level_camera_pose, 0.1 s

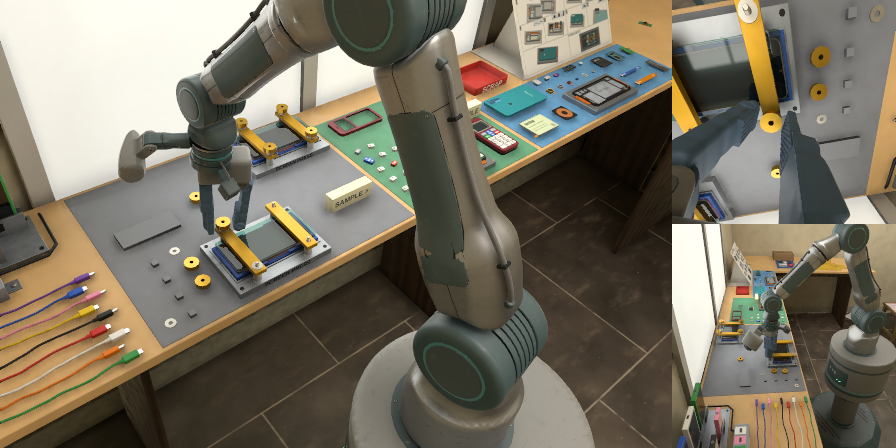R -165 702 738, -6 100 -1, -98 -6 -21, 32. Base. Camera 760, 4 68 73, 100 -6 0
R459676435494600499402494479032 B500500500

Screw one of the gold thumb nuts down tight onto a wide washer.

R459676433496600496425494434032
